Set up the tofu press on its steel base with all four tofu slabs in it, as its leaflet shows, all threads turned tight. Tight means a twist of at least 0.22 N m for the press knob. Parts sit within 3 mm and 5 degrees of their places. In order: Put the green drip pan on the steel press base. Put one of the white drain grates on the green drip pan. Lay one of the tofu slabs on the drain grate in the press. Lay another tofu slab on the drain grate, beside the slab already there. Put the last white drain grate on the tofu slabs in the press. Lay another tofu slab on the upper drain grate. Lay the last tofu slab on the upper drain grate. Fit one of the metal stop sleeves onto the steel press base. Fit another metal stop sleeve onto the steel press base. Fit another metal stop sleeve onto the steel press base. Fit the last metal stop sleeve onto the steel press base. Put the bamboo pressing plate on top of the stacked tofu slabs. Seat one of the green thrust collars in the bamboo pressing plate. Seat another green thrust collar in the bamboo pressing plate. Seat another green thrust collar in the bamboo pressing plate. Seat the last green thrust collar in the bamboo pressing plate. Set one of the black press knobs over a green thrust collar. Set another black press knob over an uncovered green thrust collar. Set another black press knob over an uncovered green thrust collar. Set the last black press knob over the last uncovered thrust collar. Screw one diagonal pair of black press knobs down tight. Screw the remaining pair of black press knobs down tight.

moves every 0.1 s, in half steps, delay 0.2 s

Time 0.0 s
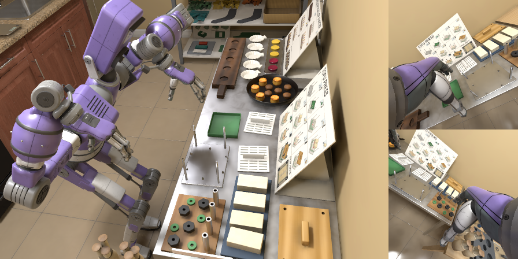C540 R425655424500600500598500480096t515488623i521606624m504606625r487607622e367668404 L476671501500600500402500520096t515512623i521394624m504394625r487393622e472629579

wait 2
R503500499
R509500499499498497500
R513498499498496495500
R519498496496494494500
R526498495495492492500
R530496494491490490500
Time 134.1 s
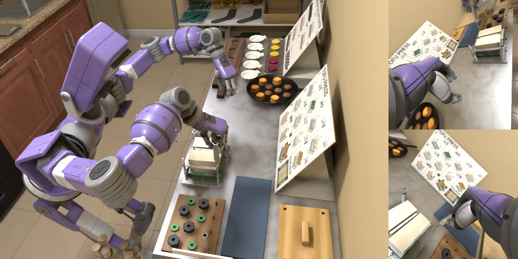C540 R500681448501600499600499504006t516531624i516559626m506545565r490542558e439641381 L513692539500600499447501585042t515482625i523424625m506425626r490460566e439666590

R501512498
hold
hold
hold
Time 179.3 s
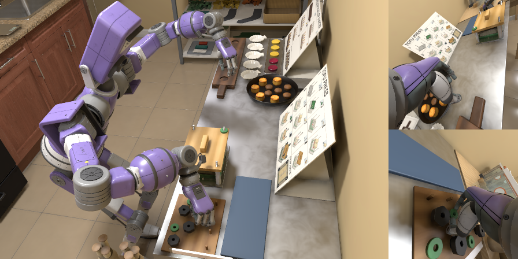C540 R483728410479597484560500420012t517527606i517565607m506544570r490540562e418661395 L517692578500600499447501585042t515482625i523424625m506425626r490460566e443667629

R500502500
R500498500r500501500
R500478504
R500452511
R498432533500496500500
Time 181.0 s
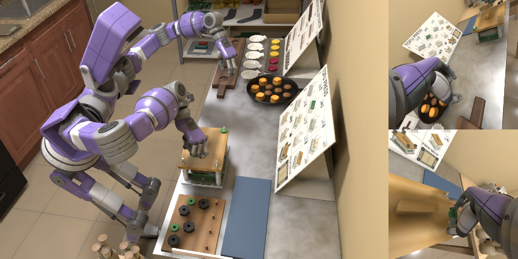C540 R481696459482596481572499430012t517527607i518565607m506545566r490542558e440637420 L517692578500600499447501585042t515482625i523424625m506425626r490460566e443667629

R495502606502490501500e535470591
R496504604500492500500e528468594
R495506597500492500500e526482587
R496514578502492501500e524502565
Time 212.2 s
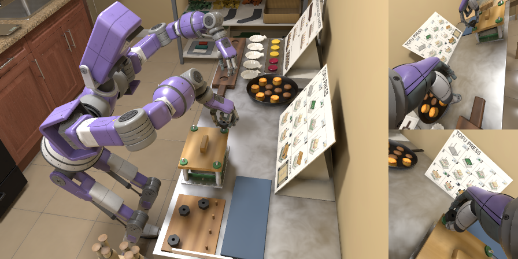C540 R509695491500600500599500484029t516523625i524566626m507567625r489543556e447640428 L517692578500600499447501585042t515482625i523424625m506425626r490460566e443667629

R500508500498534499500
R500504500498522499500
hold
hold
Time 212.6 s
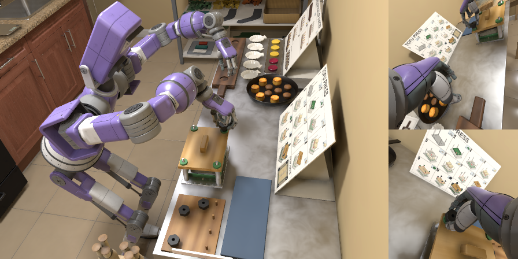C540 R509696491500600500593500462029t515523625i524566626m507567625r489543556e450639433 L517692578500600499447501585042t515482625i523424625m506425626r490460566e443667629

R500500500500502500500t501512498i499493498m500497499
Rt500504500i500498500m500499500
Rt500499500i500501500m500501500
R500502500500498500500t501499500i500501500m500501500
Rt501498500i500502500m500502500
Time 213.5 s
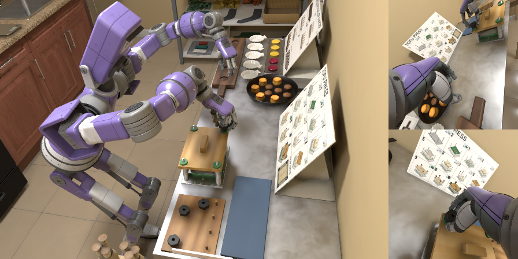C540 R508694490500600500592500462037t515519625i524570626m507571625r489543556e449639433 L517692578500600499447501585042t515482625i523424625m506425626r490460566e443667629

R459482422499512502500r501499506e455486440
R450498403501512503500r500499505e442496422
R447504398500514500500r500499504e437504420
R447508398500514500500t500501500e438524418
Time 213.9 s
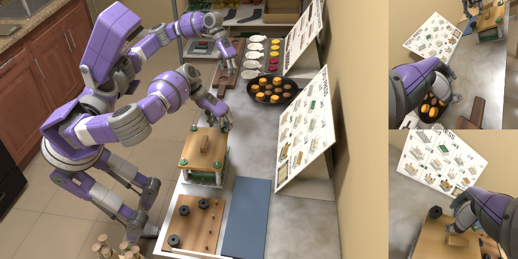C540 R501689477500600500590500455045t515516625i524577626m507576625r490541563e441636422 L517692578500600499447501585042t515482625i523424625m506425626r490460566e443667629

R447510400499514502500e436540417
R447516400499514502500r500500501e432540426
R449524399499514502500
R451534406499514502500
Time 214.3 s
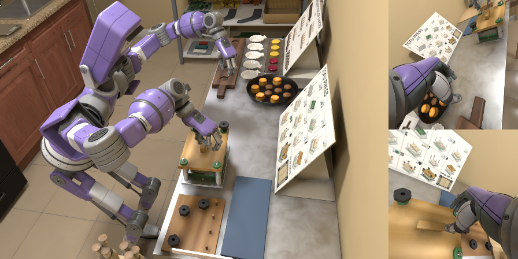C540 R490691455500600500585500447044t515517625i524577626m507576625r490540566e427642405 L517692578500600499447501585042t515482625i523424625m506425626r490460566e443667629

R452546408499514502500
R453554411500512500500
R455558412500512500500
R457558417499512502500
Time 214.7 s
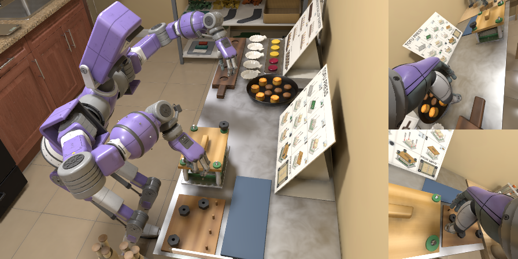C540 R480700436500600500579500439044t515517625i524577626m507576625r490540566e410652393 L517692578500600499447501585042t515482625i523424625m506425626r490460566e443667629

R462554427497510501500
R469544443498508499500
R477532459500506500500
R488518476
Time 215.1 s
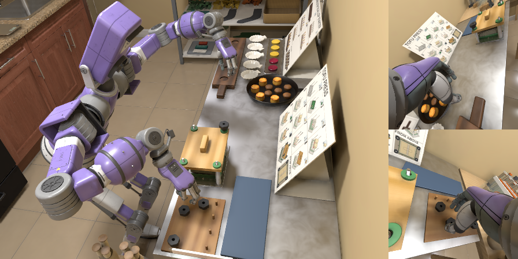C540 R472711421500600500575500433044t515517625i524577626m507576625r490540566e395662388 L517692578500600499447501585042t515482625i523424625m506425626r490460566e443667629

hold
hold
hold
hold
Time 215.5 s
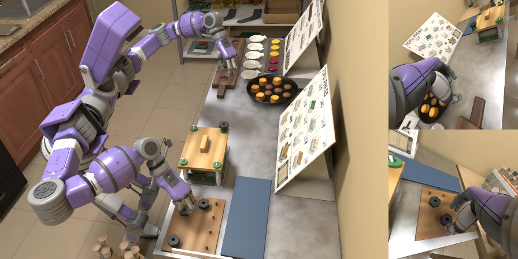C540 R470714418500600500574500432044t515517625i524577626m507576625r490540566e392664388 L517692578500600499447501585042t515482625i523424625m506425626r490460566e443667629

R500514500
R500530500
R500538500e502502501
R500534500t500504500i500496500m500497500
R500522500t500506500i500494500m500495500
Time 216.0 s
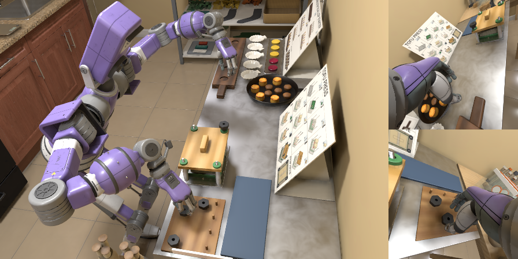C540 R470718418500600500574500432044t515517625i524577626m507576625r490540566e392664388 L517692578500600499447501585042t515482625i523424625m506425626r490460566e443667629

R500514500t500506500i500494500m500495500
Rt500506500i500493500m500495500
Rt500506500i500493500m500495500
Rt500502500i499498500m500499500
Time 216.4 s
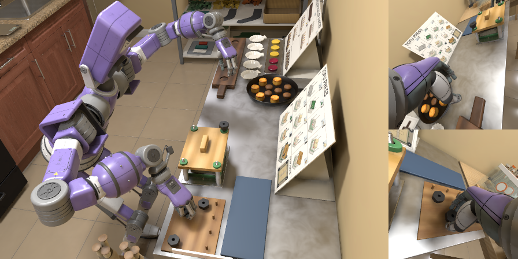C540 R470722418500600500574500432033t515523625i524571626m507571625r490540566e393665388 L517692578500600499447501585042t515482625i523424625m506425626r490460566e443667629

Rt500507498i499497499m499498499r500500499
Rt501513496i499494498m499496498r500500497
Rt501517495i499492497m500493497
Rt502515496r500500497
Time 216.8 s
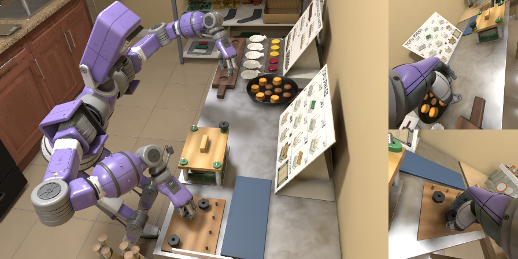C540 R471722418500600500574500432030t515524625i524569626m506570625r490540566e393665388 L517692578500600499447501585042t515482625i523424625m506425626r490460566e443667629

Ri499491498m500493498r500500497
Rt501513497i499493498m500494498
Rt501511498i499494499m500495499r500500497
R500496500
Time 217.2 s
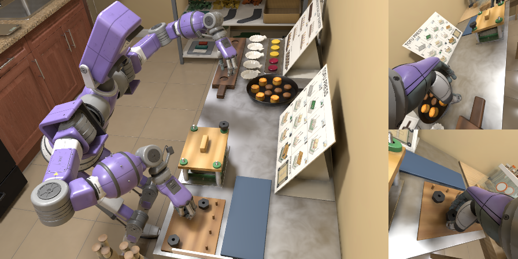C540 R470722418500600500574500432029t515525624i524568625m506569625r490540561e393665388 L517692578500600499447501585042t515482625i523424625m506425626r490460566e443667629

R500472504r500501497
R501446515r500501497
R504428538498498499500
R508422561
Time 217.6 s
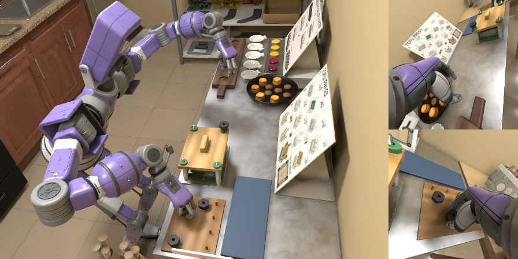C540 R471718418500600500573500432029t515525624i524568625m507569625r490541558e393663388 L517692578500600499447501585042t515482625i523424625m506425626r490460566e443667629

R512420580500498500500r500501499e569442522
R512426586502498501500t502513497i499493498m499494498e570432529
R510428590500496500500t502515496i499492498m499493497r500502499e575432540
R511434594
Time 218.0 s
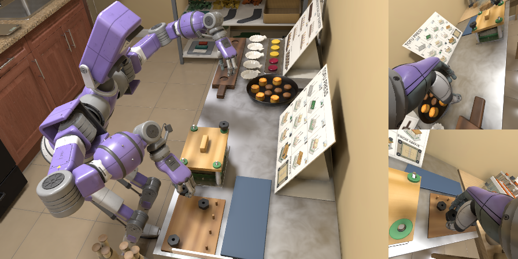C540 R472702431501600500574499433029t515525624i524568625m507569625r490542556e405653392 L517692578500600499447501585042t515482625i523424625m506425626r490460566e443667629

R512452601501496503500m500493498
R514472606
R514488613500496500500e588452577
R514498613500496500500e581458583
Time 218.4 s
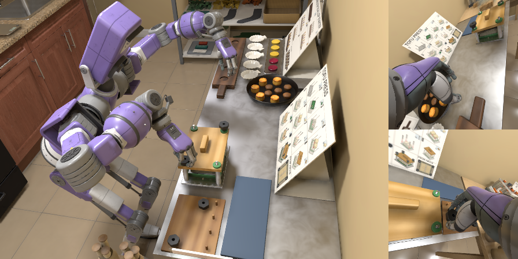C540 R474690451500600500576500435029t515525624i524568625m506569625r490544555e422641403 L517692578500600499447501585042t515482625i523424625m506425626r490460566e443667629

R513500615500496500500e579464591 Le497494501
R512500612
R513500610502496501500
R513504606
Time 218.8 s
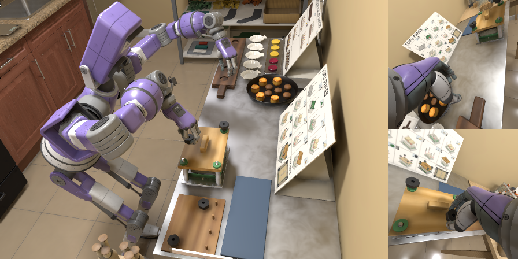C540 R477690475500600499577499437029t515525624i524568625m506569625r490544555e439633422 L517692578500600499447501585042t515482625i523424625m506425626r490460566e443666629

R511512582501496498500
R507518559
R502514527
Rt501511498i499494499m500495499
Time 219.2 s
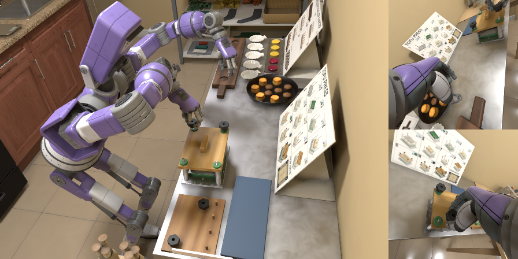C540 R480691495500600499579499438029t515525624i524568625m506569625r490544555e448632438 L517692578500600499447501585042t515482625i523424625m506425626r490460566e443666629

R500500500502500501500
hold
Rm500495498
hold
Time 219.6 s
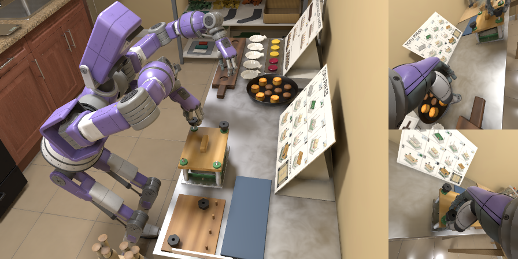C540 R480692497500600500579500439029t515524624i524568626m506569625r490544555e449633439 L517692578500600499447501585042t515482625i523424625m506425626r490460566e443666629

hold
hold
R500502500
R501506498500502500500
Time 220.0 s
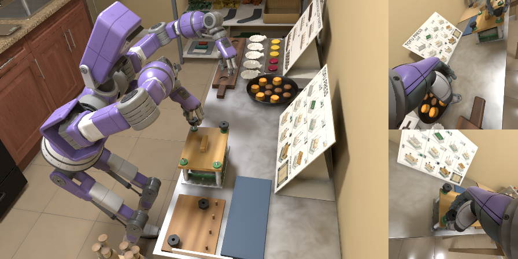C540 R480692497500600500579500439029t515524625i524568626m506569625r490544555e449633439 L517692578500600499447501585042t515482625i523424625m506425626r490460566e443666629

R501508498500514500500
R502510501498528499500e507494526
R501510503498534499500
R500508500500536500500
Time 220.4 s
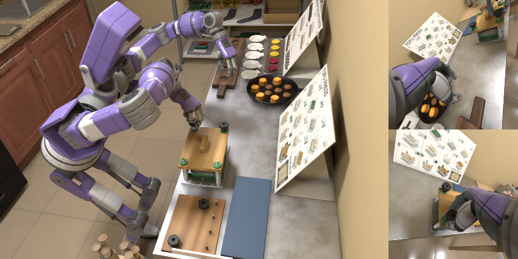C540 R480694497500600500573500431029t515524625i524568626m506569625r490544555e450633441 L517692578500600499447501585042t515482625i523424625m506425626r490460566e443666629

R500508500500536500500t501513497i499493498m500494498
R501510498500534500500t501512497m500495498
R500506500500522500500t501511498i499494499
hold
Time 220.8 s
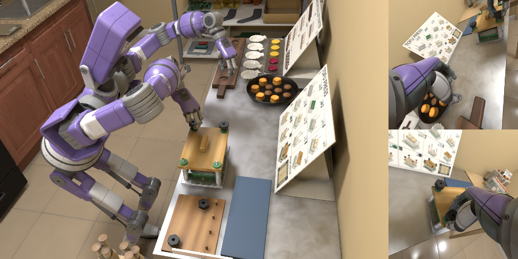C540 R480696497500600500553500415029t515524624i524568625m507569625r490544555e452633447 L517692578500600499447501585042t515482625i523424625m506425626r490460566e443667629

Ri499495499m500496499
hold
Rt502513497
Rt502512498
Rt501509498i499496499m500496499
Rt500503500i500499500m500499500
R500500500500502500500t500499500i500501500m500501500
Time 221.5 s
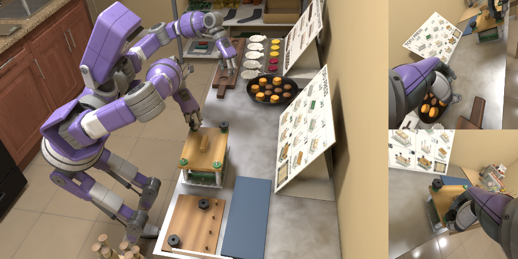C540 R480696497500600500550500413030t515524625i524568626m507569625r490544555e452633448 L517692578500600499447501585042t515482625i523424625m506425626r490460566e443667629

Rt500499500i500501500m500501500
R500502500500500500500t500498500i500502500m500502500
R500502500500498500500t500498500i500502500m500503500
R501496498t500495500i500507500m500506500r500499502
R500472496r500498505
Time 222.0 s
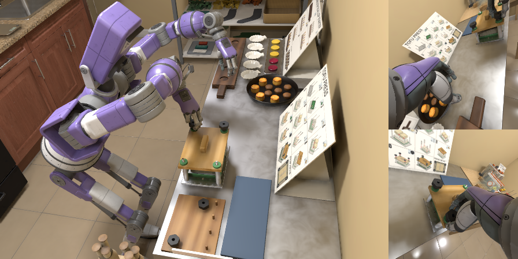C540 R480696497500600500549500413035t514521625i524570626m507572625r490544555e452633448 L517692578500600499447501585042t515482625i523424625m506425626r490460566e443667629

R501450487t501497500r500497506
R505448455m499501500r500498507
R508460419500498500500i499500500r500499505
R509480394r500500504e456498408
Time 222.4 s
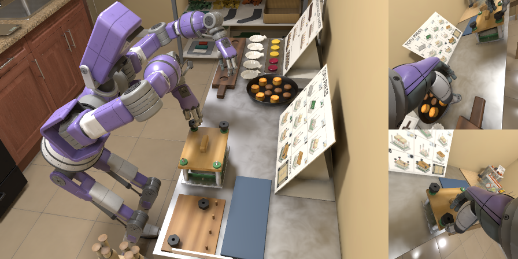C540 R480688493500600500550500413044t515517625i524576626m507577625r490540562e449630443 L517692578500600499447501585042t515482625i523424625m506425626r490460566e443667629

R509496388500498500500e453510405
R510504386500498500500e449518405
R509508388500496500500
R510510386
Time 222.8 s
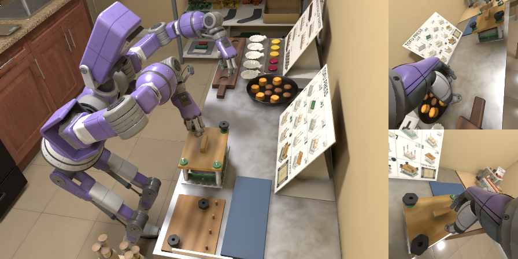C540 R483686470500600500551500414044t515517625i523576626m506577625r490540566e439632423 L517692578500600499447501585042t515482625i523424625m506425626r490460566e443666629

R511512384498498499500
R510516386498498499500
R510524392e440536440
R509538399500498500500e443538448
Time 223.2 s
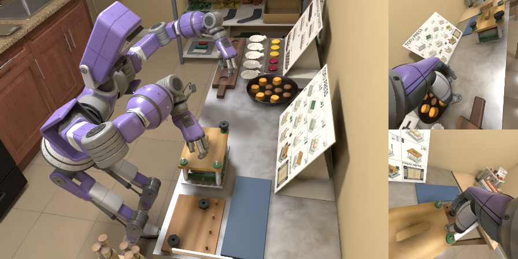C540 R485688446500600500553500415044t515517625i523576626m506577625r490540566e427639406 L517692578500600499447501585042t515482625i523424625m506425626r490460566e443666629

R509556405e449544454
R507576428498498499500e467546468
R504590450
R503584471
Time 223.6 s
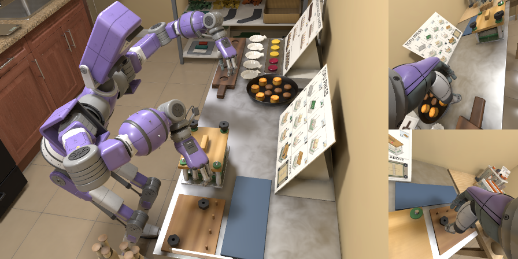C540 R486699427500600500554500416044t515517625i523576626m506577625r490540566e417648397 L517692578500600499447501585042t515482625i523424625m506425626r490460566e443667629

R501562486
R500536494
hold
hold
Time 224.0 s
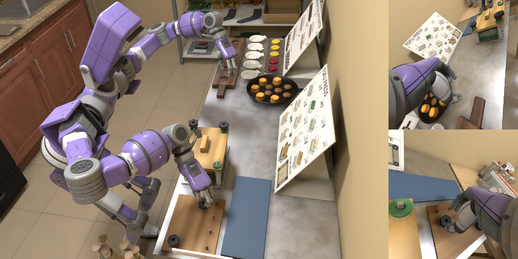C540 R487713423500600499554500416044t515517625i523576626m506577625r490540566e416655395 L517692578500600499447501585042t515482625i523424625m506425626r490460566e443667629

hold
hold
R497516501
R497532501
R497538501502500501500
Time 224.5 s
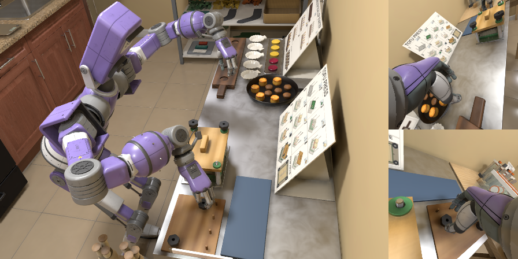C540 R487714423500600499554499416044t515517625i523576626m506577625r490540566e416655395 L517692578500600499447501585042t515482625i523424625m506425626r490460566e443667629

R499534502t500504500i500496500m500497500
R500524500t500506500i500494500m500495500
R500514500i500494500
Rt500506500i500494500m500495500
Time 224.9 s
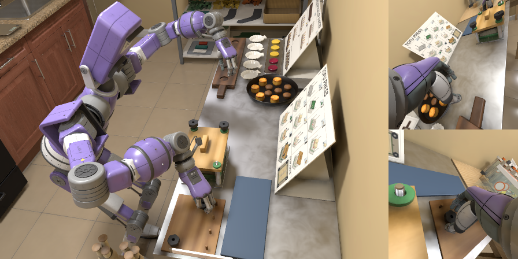C540 R486721423500600500554500416038t515520625i523573626m506574625r490540566e417658395 L517692578500600499447501585042t515482625i523424625m506425626r490460566e443667629

Rt500505500i500494500m500495500
Rt500500499i500499499m500495500
Rt500503499i500497499m500499500
Rt501510498i500495499m500499499r500500499
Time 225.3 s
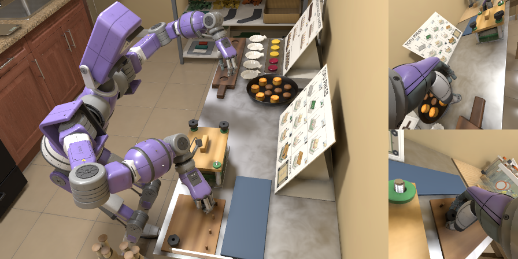C540 R486722423500600500554500416031t515522625i524568626m506569626r490540566e417658395 L517692578500600499447501585042t515482625i523424625m506425626r490460566e443667629

Rt501516497i499493499m500497498r500500497
Rt501517496i499491498m500494498
Rm500493498r500500497
Rr500500497
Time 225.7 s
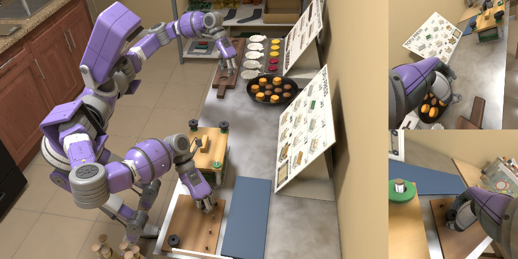C540 R486722423500600500554500416029t515525624i524568626m506569625r490541563e417658395 L517692578500600499447501585042t515482625i523424625m506425626r490460566e443667629

Rt502515497
R500496500r500500497
R503474503500498500500
R506450511500496500500r500501497e500476504
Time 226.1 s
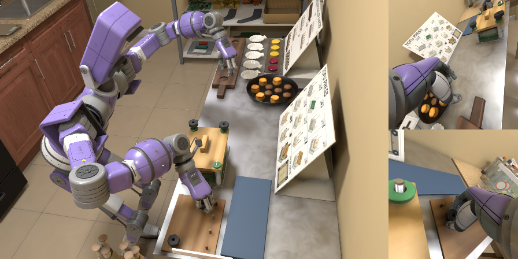C540 R486722423500600500554500416029t515525625i524568626m506569625r490541560e417658395 L517692578500600499447501585042t515482625i523424625m506425626r490460566e443667629

R514428529500490500500e508460512
R523420545500482500500
R530416557500478500500t503515496r500501498
R534416562500476500500
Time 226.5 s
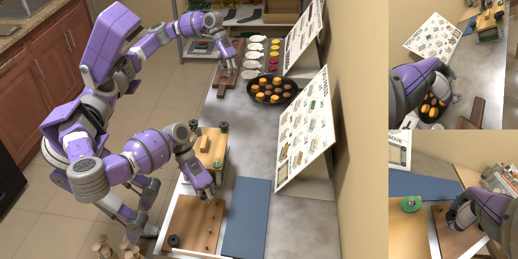C540 R489709428500600500560500420029t515525625i524568626m506569625r490541557e419652397 L517692578500600499447501585042t515482625i523424625m506425626r490460566e443667629

R535424565500474500500
R535436565500474500500
R530468555500478500500
R523496541500484500500
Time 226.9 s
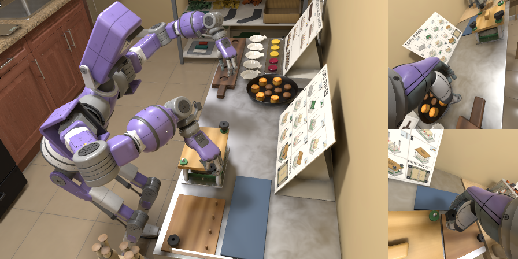C540 R496693442500600500574500433029t516525625i524568626m506569625r490542556e425644403 L517692578500600499447501585042t515482625i523424625m506425626r490460566e443667629

R514506525500490500500
hold
hold
hold
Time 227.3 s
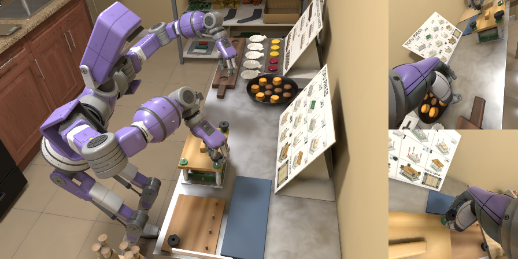C540 R500692448500600500579500439029t516525625i524568626m506569625r490542556e429643406 L517692578500600499447501585042t515482625i523424625m506425626r490460566e443667629

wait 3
R499506502
R499512502501502498500
R500512500501514498500e506494507
R500510500500528500500
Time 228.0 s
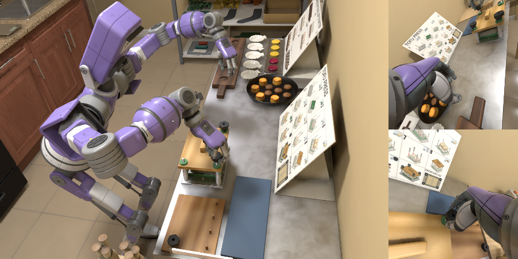C540 R499693448500600500579500438029t516525625i524568626m506569625r490542556e429644406 L517692578500600499447501585042t515482625i523424625m506425626r490460566e443667629

R499508502500534500500
R500510500500536500500
R501510498499536502500
R500508500499534502500
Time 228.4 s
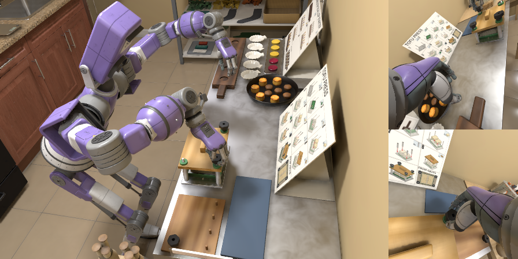C540 R499695448501600500566500425029t516525625i524568626m506569625r490542556e433642410 L517692578500600499447501585042t515482625i523424625m506425626r490460566e443666629

R500504500500522500500
hold
hold
R500504500500500500500t501512497i499493498m500495498r500501500 L499498480500490500500
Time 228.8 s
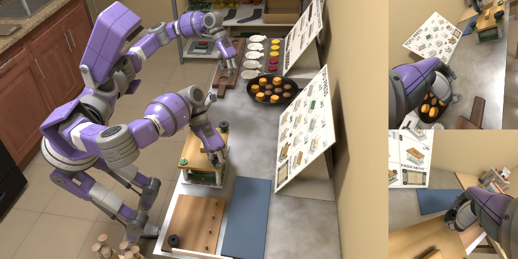C540 R499696448500600500550500413029t515525624i524568626m506569625r490542556e437642413 L517692578500600499447501585042t515482625i523424625m506425626r490460566e443666629

R500504500500502500500t500504499i499498499m500498499r500501500 L499496459500478500500
Rt500499500i500501500m500501500r500499500 L500494440500470500500
R500502500499498502500t500499500i500501500m500501500r500499500 L500494434500466500500
Rt501498500i500502500m500502500 L501496432500464500500
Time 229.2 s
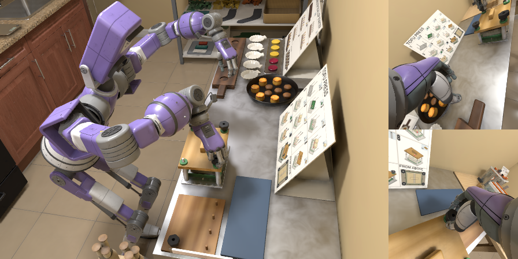C540 R499696448501600500548500412030t515524624i524568625m506569625r490543556e437642413 L517691572500600499439501579042t515482625i523424625m506425626r490460566e444666628

R498498499t501498500i500503500m500502500 L499496431500464500500
R496476494t500495500i500507500m500506500r500500502 L499494431500462500500
R489456483501502498500t500495500r500499505 L500494429500462500500
R472464455501508498500r500498507 L500494429498462499500e544478464
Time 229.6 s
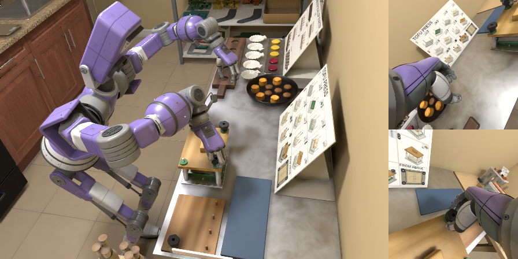C540 R499696448500600500549500413035t516521624i524571625m506572625r490542556e436642413 L517691558500600500421500561042t515482625i523424625m506425626r490460566e451665624

R455490429500512500500t500499500r500498506 L498494428498464499500
R446514413499514502500i499500500r500499505 L498494428500464500500
R444534412499514502500r500500503e430526443 L498496428500464500500
R444544412500514500500e427532446 L501494432500462500500
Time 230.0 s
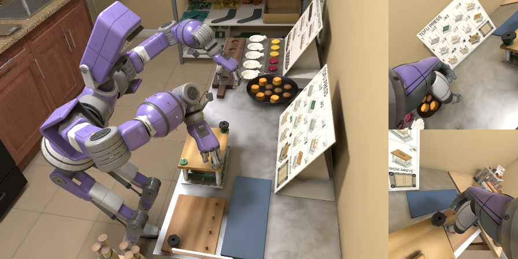C540 R492690437501600500544500410044t515517624i524577625m506576625r490540563e426642405 L517689543501600500407501538042t515482625i523424625m506425626r490460566e461661616

R445544414500514500500e428536453 L499494435500464500500
R445544414500514500500r500500501 L499496446500470500500
R445544414500514500500 L501498460500478500500
R443546414499514502500 L501498477
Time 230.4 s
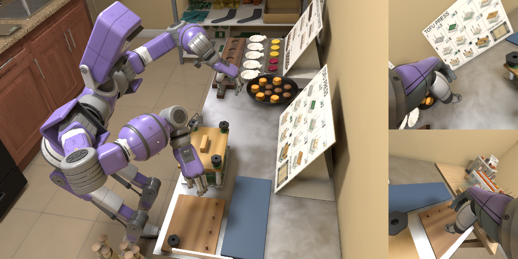C540 R481699419501600500535500406044t515517624i523576625m506576625r490540565e411650394 L517688529500600500401500513042t515482625i523424625m506425626r490460566e471656602

R445546414499514502500 L499500491500496500500
R451542423500514500500
R456536431500512500500 L499500502
R465526448500508500500
